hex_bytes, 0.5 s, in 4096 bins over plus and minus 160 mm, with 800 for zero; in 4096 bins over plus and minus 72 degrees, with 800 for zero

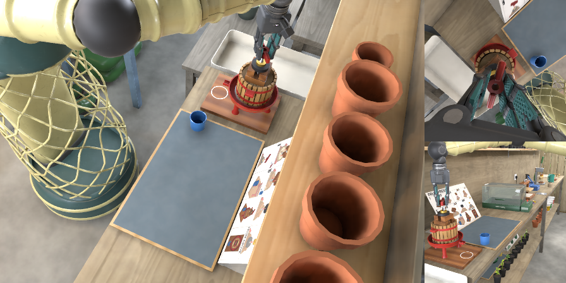R 217 728 802, -1 100 1, -99 -1 -17, 27. Base. Camera 1010, 6 84 53, 100 -8 0

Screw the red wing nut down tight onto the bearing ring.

7FB7F48AC800800800FFF800800800
